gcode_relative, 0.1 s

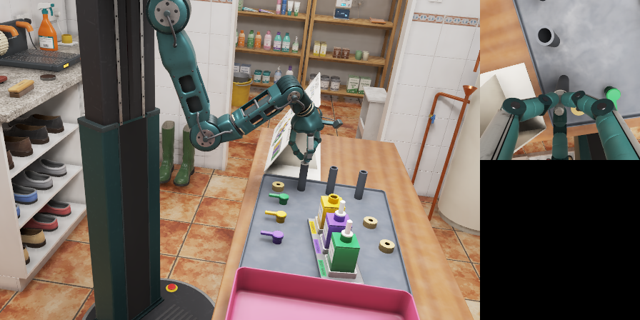R 381 292 124, 8 10 -99, -32 -94 -12, 7, tips 0 -11 152, 9 5 152, -12 7 152. Base. Camera 885 -862 692, -49 76 -44, 82 57 7

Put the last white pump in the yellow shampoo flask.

G91 G1 X0.0 Y0.0 Z4.9 A0.0 B0.0 C0.0 S0.0
